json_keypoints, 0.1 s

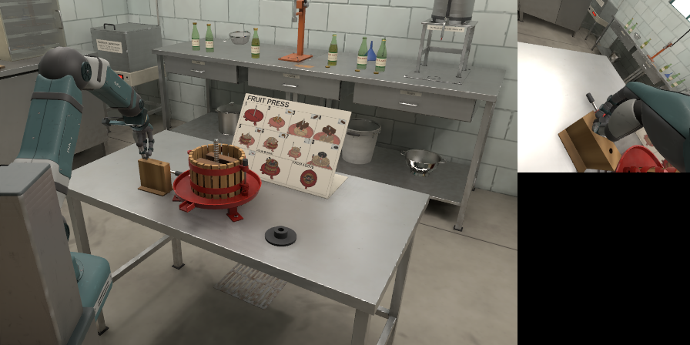R 703 -44 130, 0 0 -100, 100 -9 0, 9, tips 15 33 124, 21 57 125, 4 57 125. Base. Camera -631 -428 716, 90 0 -44, 0 -100 1
{"arm": {"points": [702.6, -44.6, 250.3, 688.4, -43.1, 130.2, 716.9, -45.8, 130.3], "thumb": [15.3, 33.4, 123.7], "index": [21.5, 57.0, 125.0], "middle": [3.8, 57.0, 125.3]}, "base": [0.0, 0.0, 0.000]}

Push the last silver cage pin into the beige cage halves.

{"arm": {"points": [702.6, -44.5, 273.1, 692.7, -43.5, 153.1, 712.6, -45.4, 153.2], "thumb": [15.4, 40.8, 121.8], "index": [20.3, 52.4, 123.3], "middle": [4.2, 53.1, 123.7]}}
